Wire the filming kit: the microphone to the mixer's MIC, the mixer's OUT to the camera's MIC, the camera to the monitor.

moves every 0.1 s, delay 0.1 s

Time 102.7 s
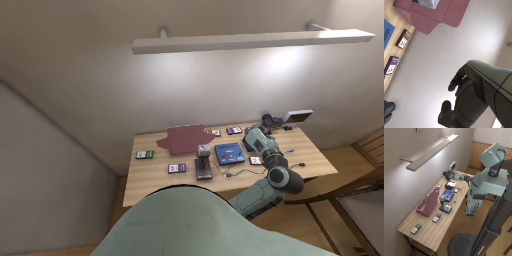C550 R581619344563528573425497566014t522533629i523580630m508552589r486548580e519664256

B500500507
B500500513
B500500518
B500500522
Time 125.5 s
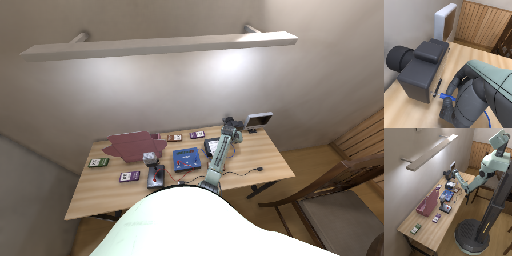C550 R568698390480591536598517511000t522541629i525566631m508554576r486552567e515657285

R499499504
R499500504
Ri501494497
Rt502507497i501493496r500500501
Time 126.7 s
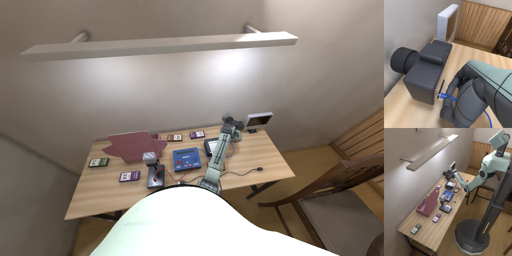C550 R567698393480591536598517511000t523542629i525565631m508554576r486552568e515656287

R498499509
R498499510
R498500510
R497500508
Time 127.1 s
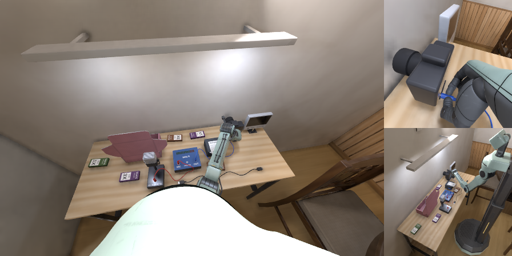C550 R567698395480591536598517511000t522542629i525565632m508554575r486552568e516655289

Rt503519489
hold
hold
R498499509t504524486i505476483
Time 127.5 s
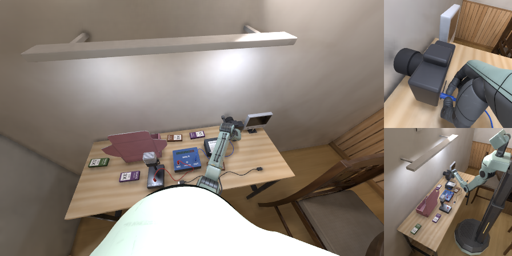C550 R566698396480591536598517510000t521542629i525565632m508554575r486552568e515655290

R497499511t505525484i506475481
Rt506526484
hold
hold
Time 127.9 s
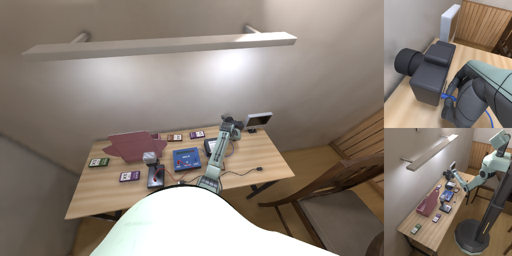C550 R566698396480591536598517510000t520543628i525566632m508554575r486552568e515654291

R499500505t503514493i503486491
R500500500t500499500i500499500
R500500499i500501500
Rt500499500
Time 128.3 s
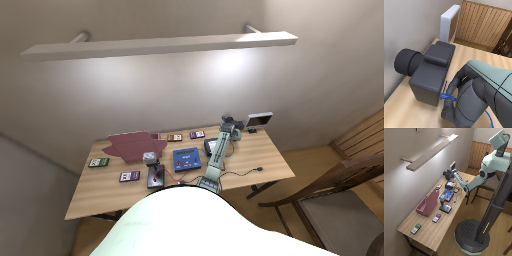C550 R567698395480591537598517511000t520542629i525566632m508554575r486552568e515655288

R500501500t500499500i500501500
Ri500501500
Rt500495500i499505500m500500501
R500500499t501491501i498512499m500499506r500498505
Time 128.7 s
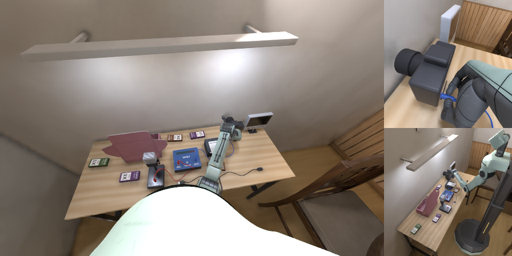C550 R567698395480591536598517511001t520540629i524568632m508554575r486552568e516655289

R501496496t502488501i498512498m500498509r500497508
R503491493t502494500i499507499m500498509r500497508
R504486489t501500499m499500507r500499506
R505483484t501503499m499501505r500500504
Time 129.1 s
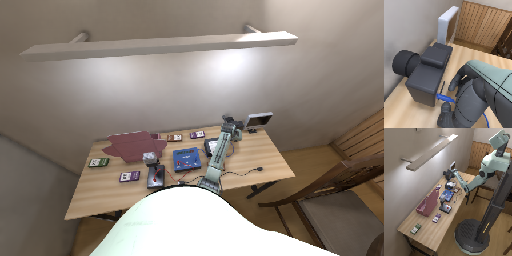C550 R568695393480591536598517511017t522530629i523580630m508552585r486549576e516655288

R506481478t500503500r500500503
R507482475i500499500m500500502
R506486480t500501500
R504492486
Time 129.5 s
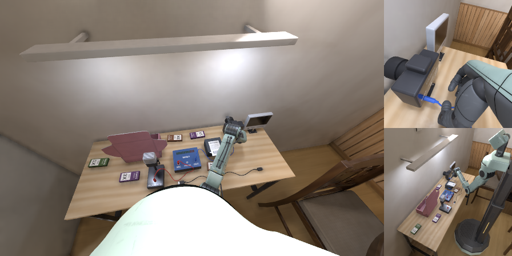C550 R570687384480591537598517511014t522533629i523580631m508552589r487549579e516658283

R501496494
hold
hold
R502501497500503500500t500498500i500502500
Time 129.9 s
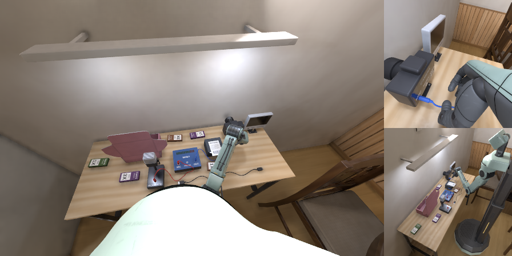C550 R571686381480591536598517511013t522534629i523579631m508552589r487549579e516658281

R505502493500507499500t500495500i499505500
R508504488499512498500
R510506483499517498500
R513508479499521497500
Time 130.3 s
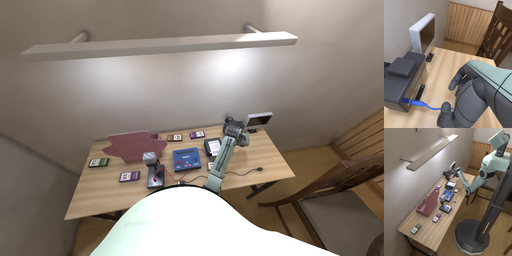C550 R574687377487592538599516497020t522529628i522584631m508552589r487549579e515659280

R515509476499525496500
R516509475500526496500
R517510474499527496500
R517511474499527496500
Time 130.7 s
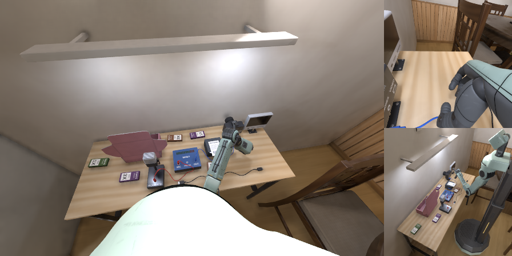C550 R582691367506592539592511461020t522529628i522584631m508552589r487549579e513660278

R517510475499527496500
R517510475499527496500
R517510475499527495500
R517510475499527495500
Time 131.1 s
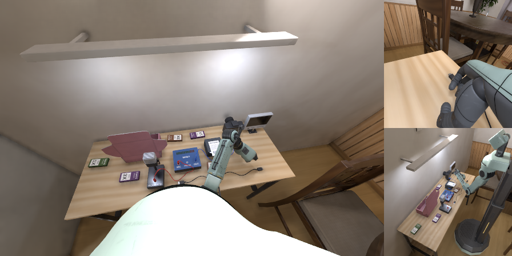C550 R590695355526591532569506428020t522529628i522584631m508552590r487549580e514659280

R517510476499526496500
R517509476499526496500
R517509476499526496500
R515508479499523496500
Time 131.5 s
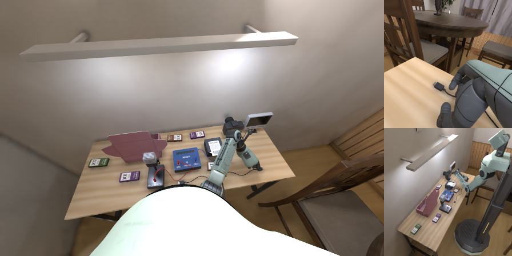C550 R599700344543589518535501406020t522529628i522584631m508552590r487549580e518656285

R513507483499520497500
R509505487499514498500
R505503492500508499500
R502501496500504500500
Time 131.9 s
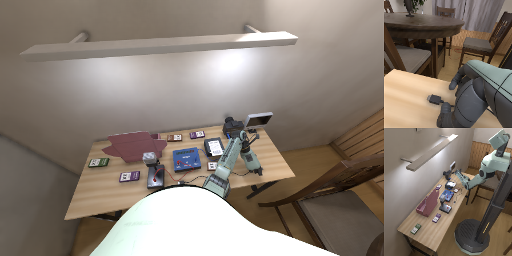C550 R604702337550587505510500401020t522529628i522584631m508552590r487549580e524652290

hold
hold
hold
R505505500500498500500
R511511500500495500500
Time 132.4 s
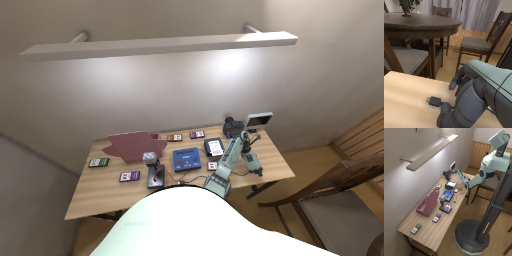C550 R604703336550587504508500400020t522529628i522584631m508552590r487549580e525651291

R516518500500494500500
R517521500501494500500
R512519500501495500500
R505513500
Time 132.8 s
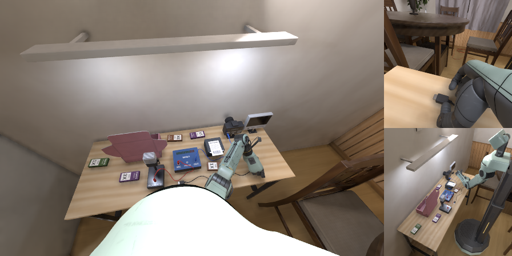C550 R610710336549587507516500401020t522529628i522584631m508552590r487549580e527651291

R501507500
hold
hold
Rt500501500i500498500
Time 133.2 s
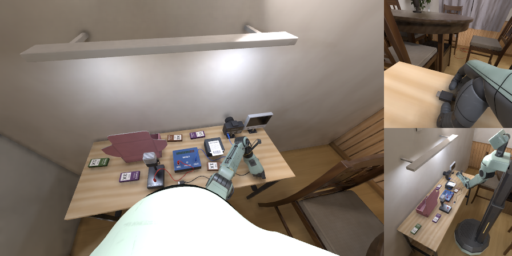C550 R612713336549587509518500402020t522529628i523584630m508552590r487549580e528650291

R500502501t500505500i500495500
hold
R500503500i500495500
Ri501495500
hold
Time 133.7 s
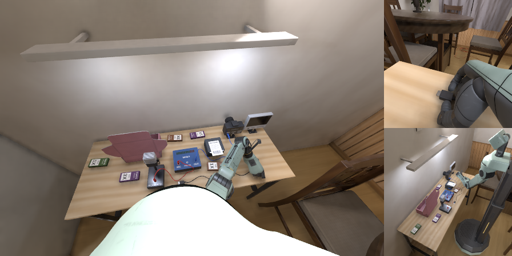C550 R612714337549587509518500402014t523533628i523579630m508552589r487549580e528650291

Rt500502500i501495500
Rt499503500i500495500
Rt499504500
Rt499504500i500495500
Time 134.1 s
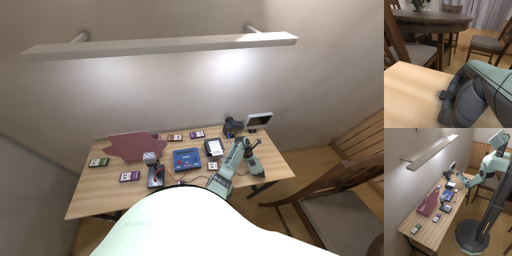C550 R612714337549587509518501402009t523534628i524573630m508552589r487549580e528650291

Rt500502499i501497499m500500499r500500499
Rt500506498i501494497m500500496r500500497
Rt501509496i502491495r500500496
R500502500m500500496
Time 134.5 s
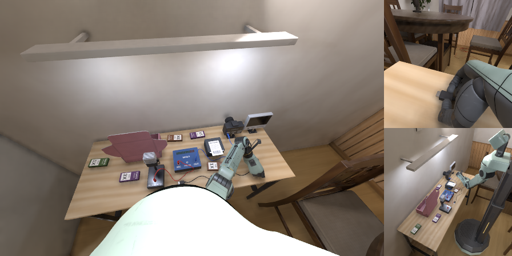C550 R612714336549587509518500402007t523536628i524572630m508552588r487549578e528650291

Rt500510497i501490496m500500496r500500497
Rm500500496r500500497
R500501500m500500496r500500497
R500495500i502490495m500500496r500501497
